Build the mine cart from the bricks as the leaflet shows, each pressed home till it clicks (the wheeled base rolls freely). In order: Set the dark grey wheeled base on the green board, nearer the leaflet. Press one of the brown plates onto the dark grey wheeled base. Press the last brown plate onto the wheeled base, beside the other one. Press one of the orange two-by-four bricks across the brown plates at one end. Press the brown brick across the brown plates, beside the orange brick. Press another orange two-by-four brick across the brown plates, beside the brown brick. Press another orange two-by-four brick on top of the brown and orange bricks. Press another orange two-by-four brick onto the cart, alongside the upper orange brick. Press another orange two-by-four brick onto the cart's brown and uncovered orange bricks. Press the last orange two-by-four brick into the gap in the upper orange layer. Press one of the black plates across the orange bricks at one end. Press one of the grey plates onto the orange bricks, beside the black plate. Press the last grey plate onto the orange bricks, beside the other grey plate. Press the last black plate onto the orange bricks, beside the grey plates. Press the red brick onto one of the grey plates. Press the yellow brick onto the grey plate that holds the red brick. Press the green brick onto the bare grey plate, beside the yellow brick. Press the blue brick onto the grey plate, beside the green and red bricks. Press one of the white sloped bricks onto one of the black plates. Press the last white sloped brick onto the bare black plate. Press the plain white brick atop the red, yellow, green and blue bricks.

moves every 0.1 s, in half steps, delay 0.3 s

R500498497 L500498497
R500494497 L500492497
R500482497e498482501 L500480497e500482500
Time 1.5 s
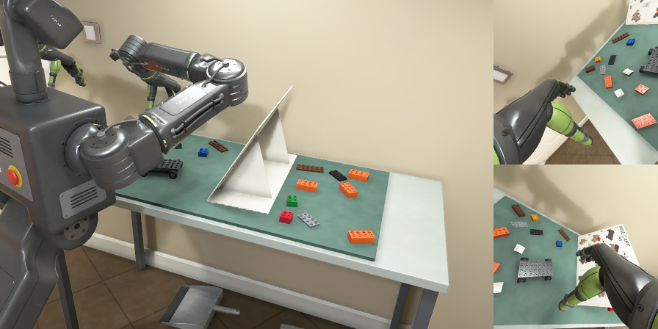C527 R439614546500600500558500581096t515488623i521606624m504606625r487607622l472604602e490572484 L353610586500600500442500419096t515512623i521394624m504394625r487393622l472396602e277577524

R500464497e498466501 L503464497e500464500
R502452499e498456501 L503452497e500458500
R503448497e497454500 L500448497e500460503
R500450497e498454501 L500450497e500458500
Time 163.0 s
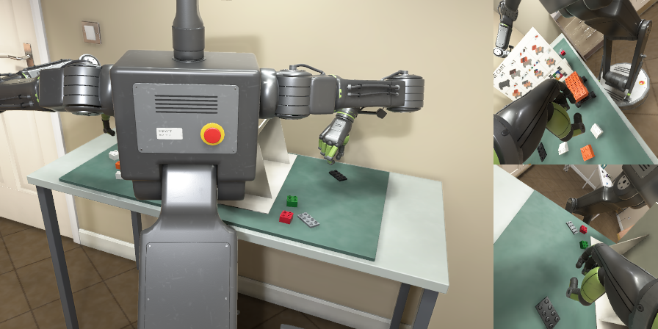C527 R573653550497600505437502422011t518528606i518566608m507543574r491540566l479539560e598580500 L406634541499600499408500538012t518472606i518434607m507456574r490460566l479461560e343589493

R520526532504528504500
R516522528504526504500
R514520524504522504500
R512518518502516502500
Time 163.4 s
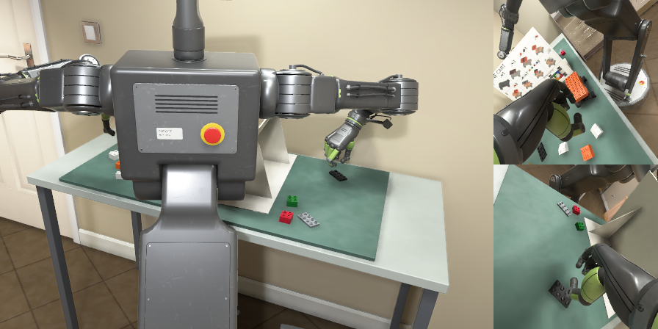C527 R579660560495599509418501443011t518528606i518566608m507543574r491540566l479539560e595584505 L406634541499600499408500538012t518472606i518434607m507456574r490460566l479461560e343589493

R506514510502510500500
R502512504502504500500
R500506500502502500500
hold
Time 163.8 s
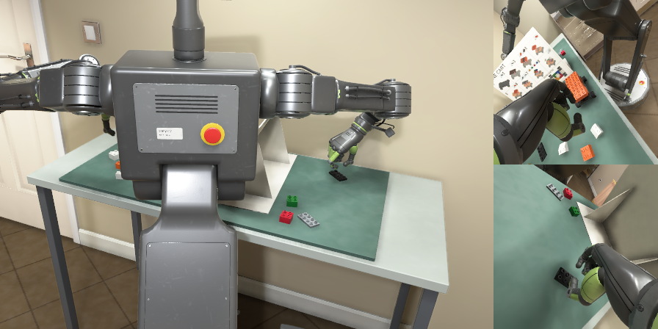C527 R582665565494599512410500456011t518528606i518566608m507543574r491540566l479539560e594587507 L406634541499600499408500538012t518472606i518434607m507456574r490460566l479461560e343589493

hold
hold
hold
hold
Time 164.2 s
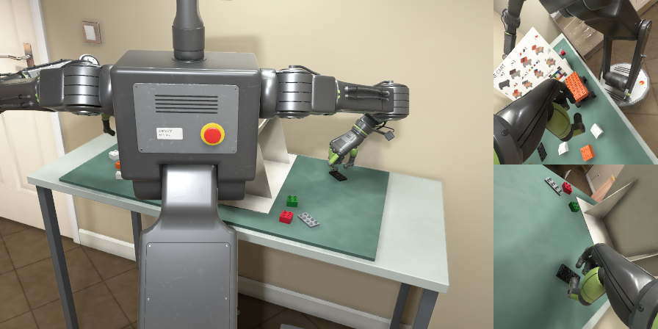C527 R582667565494599512409500458011t518528606i518566608m507543574r491540566l479539560e593588507 L406634541499600499408500538012t518472606i518434607m507456574r490460566l479461560e343589493

R498508506
R496518510
R494524508e484512524
R496522504500500500500
R498514502
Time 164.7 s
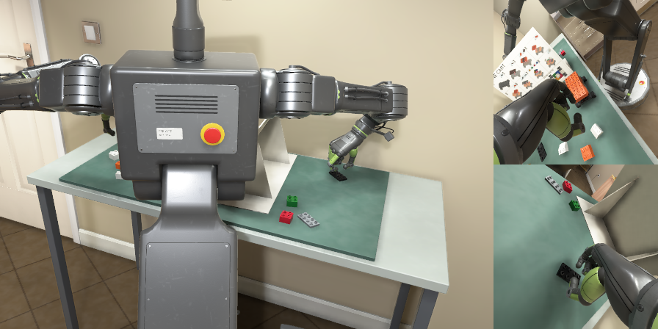C527 R581669567494599512409500458011t518528606i518566608m507543574r491540566l479539560e592589509 L406634541499600499408500538012t518472606i518434607m507456574r490460566l479461560e343589493

R500510498
hold
hold
R500500498500500500500
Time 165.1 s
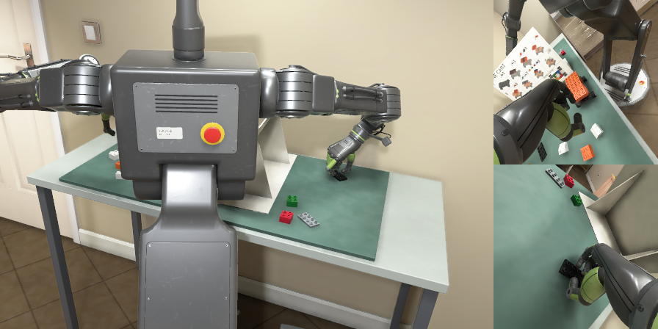C527 R581673568494599512409500458011t518528606i518566607m507543574r491540566l479539560e590591512 L406634541499600499408500538012t518472606i518434607m507456574r490460566l479461560e343588493

hold
Rt500505501i500496501
hold
Rt500504500i500501500
Rt499500498i500499499
Rt500503497i501496498m500500498r499501498l500501498
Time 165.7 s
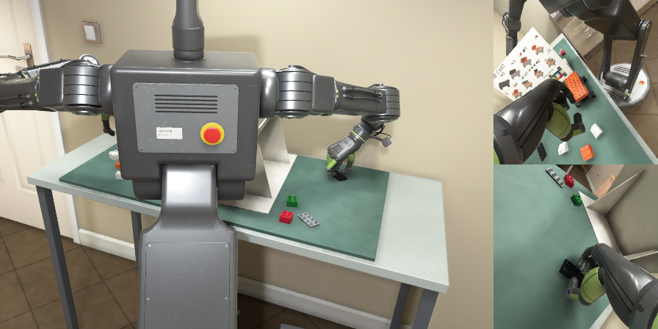C527 R581673568494599512409500458009t518530607i518564607m507543574r491540566l479539560e590591512 L406634541499600499408500538012t518472606i518434607m507456574r490460566l479461560e343588493

Rt500505497i501492498m500500497r500500497l501500497
Rt501506497i501493498m500500497l501500497
Rt501508497i501493498m500500497r500500497l501500497
Rm500500497r500500497
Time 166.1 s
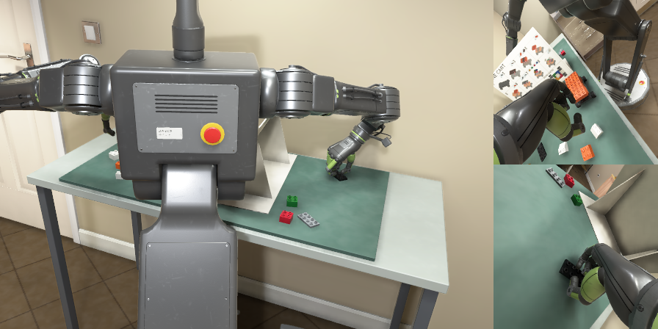C527 R581673568494599512409500458008t517530606i518563607m507543573r490540565l479539559e590591512 L406634541499600499408500538012t518472606i518434607m507456574r490460566l479461560e343588493

Rt501506498i501496499m500500497l500500498
Ri501495498m500500497r500500497l500500498
R498498498t501507497i501493498m500500497l500500498 L500500500
R498488498t501508496i501493497m500500497r500501497l500501498 L498504508
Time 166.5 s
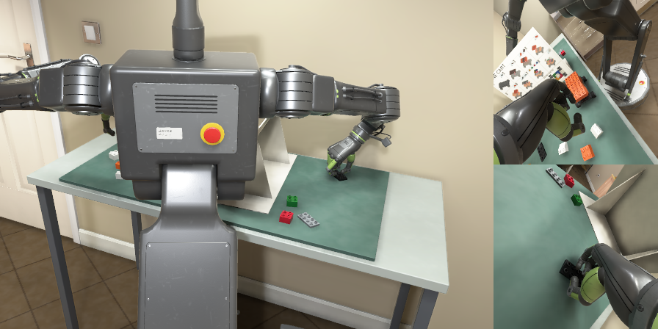C527 R581673568494599512409500458007t517531606i518562607m507543569r490540561l479539555e590591512 L406634541499600499408500538012t518472606i518434607m507456574r490460566l479461560e343588493

R498474498t501507497i501494498m500500497l500501498 L494510518
R492452498500504500500t501504498i501497498 L490518532
R482434494500506500500t500503499i500497499m500501499r499502499l500501499 L486528546500502500500
R472420490500510500500r499502500l500501500 L482536560
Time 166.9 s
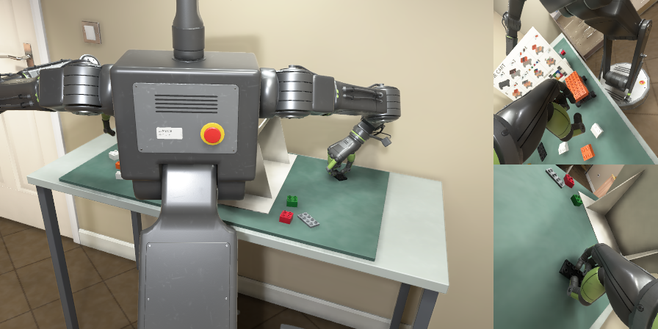C527 R581672568494599512409500458007t518531607i518562608m507543566r491540558l479540553e590591511 L406635542499600499408500538012t518472606i518434607m507456574r490460566l479461560e344589493

R462410488500514500500 L480542572500502500500
R456406488500518502500t501503498 L478546578502502500500
R454406488500518502500 L478548582502502500500
R454404486500518500500t501504498i501496498e518466464 L476546582502504500500
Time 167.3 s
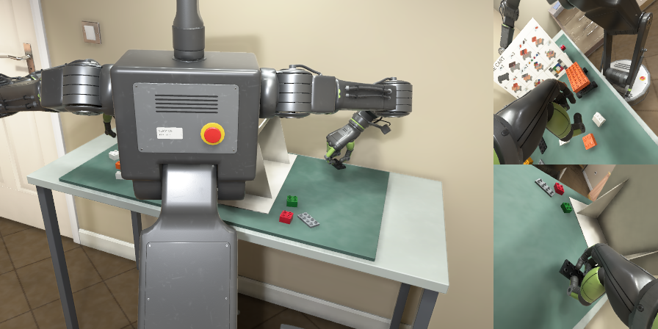C527 R577657566495599512407500463007t518531607i518562608m507544564r490542557l478541552e597582502 L402642555500600499408500539012t518472606i518434607m507456574r490460566l479461560e350594503

R454404486500518500500t500505498i501495498m500501499r500501499 L478544580
R452406486500516502500t500506497i501494497l500500499 L480542572
R450408486500514502500t500505498i501495498 L482538562502502502500
R444412484t500504498i501496498m500500499r500500499 L486530550
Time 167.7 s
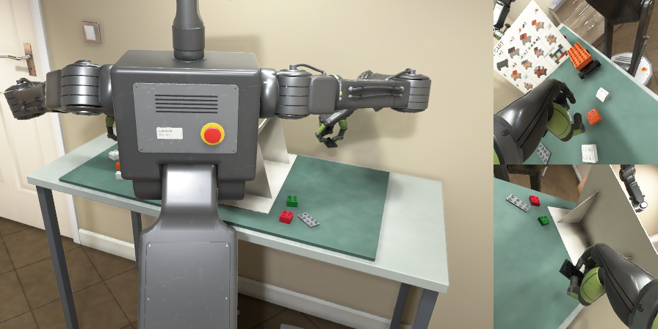C527 R567636564497599513403500476007t518531606i518562608m507544564r490542557l478541552e601575493 L398653573501600499409501541012t518472606i518434607m507456574r490460566l479461560e363599517

R436418484t500503498i501497498m500499500 L490524538
R426428482500494500500m500499501r500500501l501500501 L494518522
R418434482500486500500t500503499 L496512508
R414438480498482502500t500502499r500499501 L496506500500500500500
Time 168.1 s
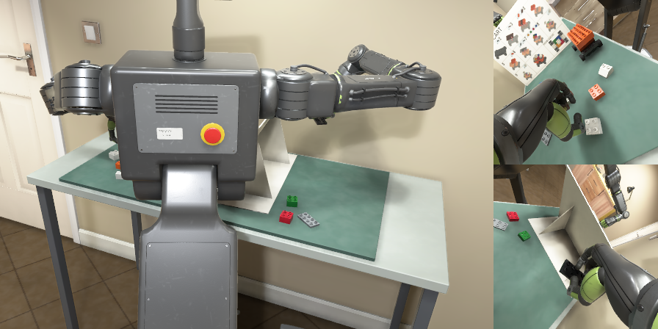C527 R557619561498599514401500484008t518531606i518563608m507545563r490543556l478541551e602573490 L395661585500600499409501542012t518472606i518434607m507456574r490460566l479461560e376599527

R414440480498480502500m500500501e480480550
R422446482500480500500e478478550
R430452484500484500500e478480546 L500498496
R442462486500486502500
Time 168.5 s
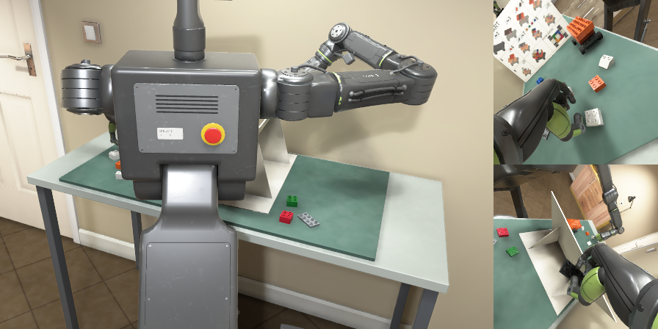C527 R538602557496599513404500474007t518531606i518563608m507544564r490542558l479541552e599570499 L394664589500600499409501542012t518472606i518434607m507456574r490460566l479461560e387597533

R454472490500488502500
R470486492
R482496494500496500500
R492500496
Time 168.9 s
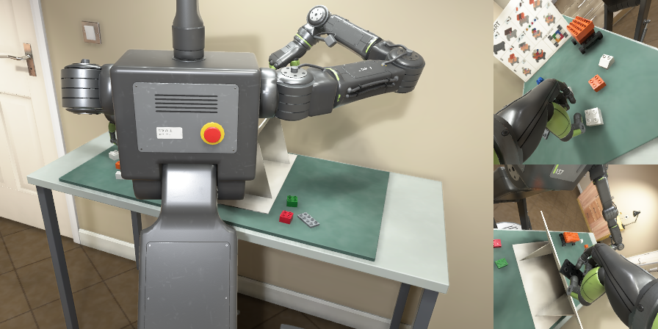C527 R525594554495599512407500463007t518531606i518563608m507544565r490542558l479541552e595566506 L394664589500600499409500542012t518472606i518434607m507456574r490460566l479461560e387597533

hold
hold
hold
hold
